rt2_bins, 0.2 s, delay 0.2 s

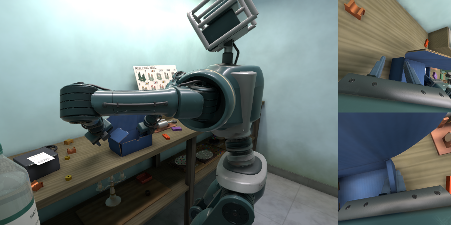R 479 -75 22, 52 -18 -83, -31 -95 1, 9. L 553 136 78, 41 -58 -70, -29 -82 50, 50. Base. Camera -116 735 449, 45 -85 -27, -89 -46 0

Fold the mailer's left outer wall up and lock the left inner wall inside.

0 128 128 128 128 128 128 255 128 128 128 128 129 128 138 128 128 128
